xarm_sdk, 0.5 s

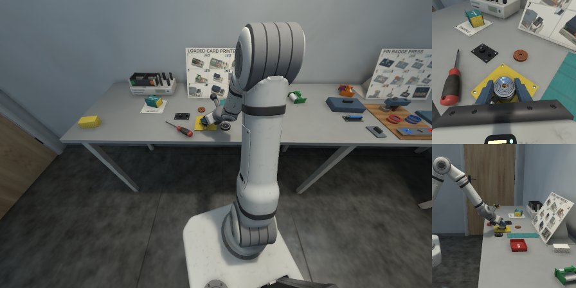R 620 -9 43, 71 33 -62, 44 -90 2, 46. Base. Camera -3 127 567, 62 -19 -76, -30 -95 0
arm.set_servo_cartesian([620.4, -9.2, 43.3, 178.6, -51.3, 27.1])
arm.set_gripper_position(354)
base.move(0.0, 0.0, 0.0)

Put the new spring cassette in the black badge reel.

arm.set_servo_cartesian([620.6, -9.4, 38.6, 178.6, -51.5, 27.1])
arm.set_gripper_position(277)
base.move(0.2, 0.0, 0.0)
